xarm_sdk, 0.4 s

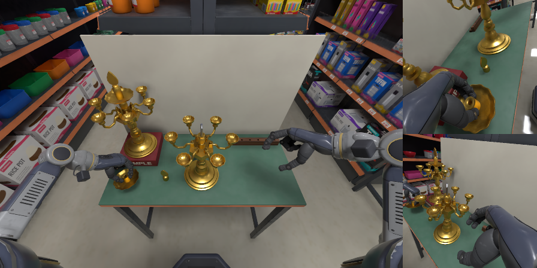R 382 -213 291, -6 53 -85, 90 39 18, 56, tips 15 12 124, 24 82 125, 7 83 126, -10 41 66, -21 39 60. L 428 305 83, -14 -15 -98, -72 70 0, 18, tips 15 -29 124, 24 -60 125, 6 -62 126, -9 -41 57, -22 -41 52. Base. Head 0 47. Camera 113 1 674, 68 0 -73, 0 -100 0
right.set_servo_cartesian([381.9, -212.7, 291.0, 167.9, -29.7, 119.7])
right.set_gripper_position(494)
right.move_thumb(15.0, 11.5, 124.0)
right.move_index(23.8, 82.1, 125.2)
right.move_middle(6.6, 82.5, 125.6)
right.move_ring(-10.3, 40.6, 65.9)
right.move_little(-21.2, 38.8, 59.7)
left.set_servo_cartesian([428.0, 305.1, 82.7, 179.9, -11.8, -134.2])
left.set_gripper_position(157)
left.move_thumb(14.8, -28.6, 124.1)
left.move_index(23.8, -60.5, 125.1)
left.move_middle(6.0, -62.3, 125.8)
left.move_ring(-9.4, -41.0, 57.2)
left.move_little(-21.5, -41.2, 51.9)
base.move(0.0, 0.0, 0.0)
head.move(-0.1, 46.9)

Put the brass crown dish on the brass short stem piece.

right.set_servo_cartesian([382.0, -213.4, 290.5, 167.8, -29.8, 119.7])
right.set_gripper_position(496)
right.move_index(23.7, 82.3, 125.1)
right.move_ring(-10.5, 40.7, 65.2)
right.move_little(-20.8, 38.8, 59.7)
left.set_servo_cartesian([418.9, 247.7, 179.0, 179.8, -11.7, -129.6])
left.set_gripper_position(23)
left.move_thumb(17.8, -53.4, 115.2)
left.move_index(21.7, -48.5, 121.0)
left.move_middle(5.9, -49.2, 119.6)
left.move_ring(-10.4, -41.9, 56.5)
left.move_little(-21.3, -41.4, 51.3)
